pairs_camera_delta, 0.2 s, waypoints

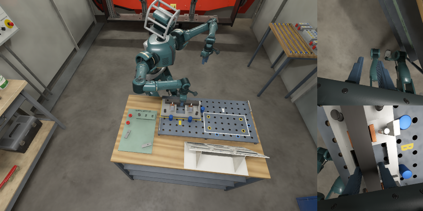R 181 -27 1178, 3 57 82, -11 82 -57, 38. L 407 -387 1341, 3 57 82, -76 54 -35, 30. Base. Camera 1915, -3 -57 -82

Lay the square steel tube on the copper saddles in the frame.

R: position x=+0 y=+1 z=+1 rotation rx=-0.1 ry=-0.2 rz=+0.0 grip=+4 | L: position x=+0 y=+0 z=+0 rotation rx=+0.0 ry=-0.1 rz=+0.1 | base forward=+0 left=+0 turn_left=+0.0
